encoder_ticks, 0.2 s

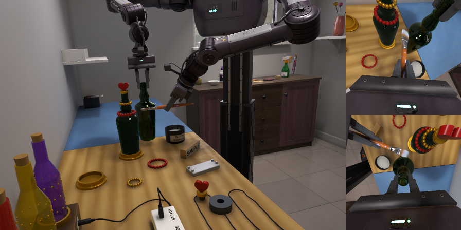R joints 101 74 -121 129 -72 -10 -79, 329 -290 266, 0 0 -100, 67 -75 0, 26. L joints 55 17 -95 95 -37 -19 -103, 350 -164 186, 2 -62 -78, -94 -28 20, 10. Torso joints 930. Base. Camera 1203 327 429, -84 -47 -27, -47 88 -6
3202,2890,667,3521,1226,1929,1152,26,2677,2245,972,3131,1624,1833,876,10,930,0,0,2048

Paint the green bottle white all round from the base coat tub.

3205,2899,669,3525,1229,1928,1145,0,2659,2233,960,3096,1645,1843,846,0,930,0,0,2048
